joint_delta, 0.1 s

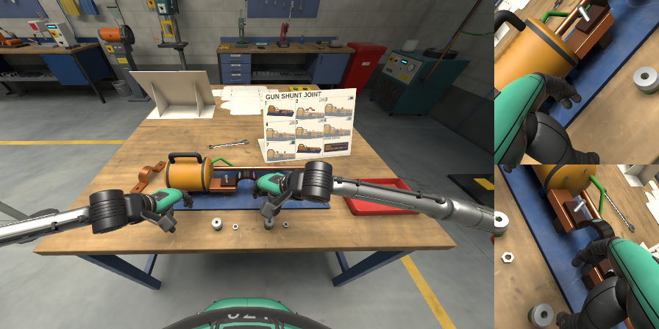R joints 60 54 -78 132 41 -64 46, 373 -56 88, -1 0 -100, 82 58 0, 61, tips 15 11 124, 24 89 125, 6 86 125, -10 40 66, -22 39 59. L joints 61 84 -88 140 33 -50 59, 351 205 56, -1 -2 -100, -96 28 0, 68, tips 15 -5 125, 24 -89 125, 6 -89 125, -10 -40 66, -21 -39 59. Torso joints 334. Base. Head 0 42. Camera 102 0 522, 71 0 -70, 0 -100 0

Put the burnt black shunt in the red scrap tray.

R538433510472484407603486t500505500i500490500m500492500r500500500l500500500 L494568515489486461634482t500491500i500507500m500506500r500500499l501500499 B500500500
